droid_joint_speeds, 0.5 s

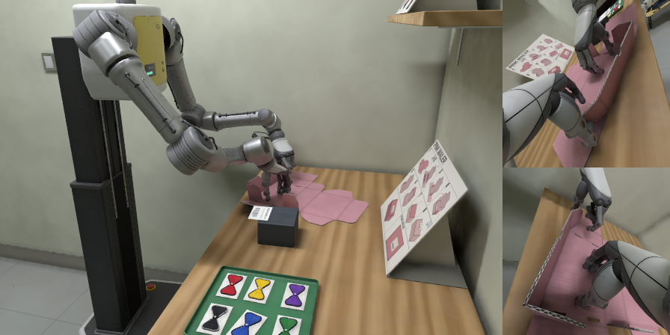R joints 40 17 -83 86 19 -43 39, 508 108 819, 0 0 -100, 57 82 0, 59, tips 12 13 134, 25 88 135, 7 88 135, -11 89 131. L joints 2 22 -4 99 55 -67 -58, 531 282 832, 17 -6 -98, -49 86 -14, 27, tips 15 -20 122, 17 -80 123, 7 -47 80, -11 -44 72. Torso joints 901. Base. Camera 667 -1251 1430, -17 92 -35, 98 17 -1

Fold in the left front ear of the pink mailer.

[0.00, 0.00, 0.00, 0.00, 0.00, 0.00, 0.00, 0.41, 0.002, 0.002, -0.001, 0.000, 0.000, 0.000, -0.002, 0.002, 0.000, 0.000, 0.000, 0.000, 0.19, 0.09, -0.20, -0.12, 0.15, -0.19, -0.25, 0.87, 0.002, -0.018, -0.004, 0.003, 0.020, -0.005, 0.000, 0.000, -0.009, 0.000, -0.001, -0.005, 0.000, 0.000, 0.000, 0.000]
